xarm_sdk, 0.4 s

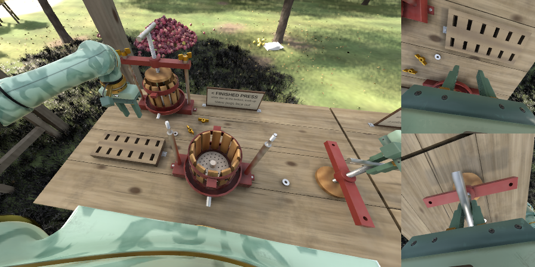R 384 -493 957, 0 2 -100, -100 5 0, 18. L 471 331 980, 1 -1 -100, -1 100 -1, 42. Base. Head 9 54. Camera 137 11 1368, 58 9 -81, 15 -99 0
right.set_servo_cartesian([384.0, -493.0, 957.0, -180.0, 0.9, -92.8])
right.set_gripper_position(135)
left.set_servo_cartesian([471.1, 330.7, 979.8, -179.4, 0.3, -179.2])
left.set_gripper_position(323)
base.move(0.0, 0.0, 0.0)
head.move(8.7, 53.9)

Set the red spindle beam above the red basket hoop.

right.set_servo_cartesian([384.8, -491.3, 975.9, -180.0, 0.7, -93.6])
right.set_gripper_position(0)
left.set_servo_cartesian([471.4, 330.7, 979.6, -179.4, 0.3, -179.2])
head.move(8.6, 54.0)
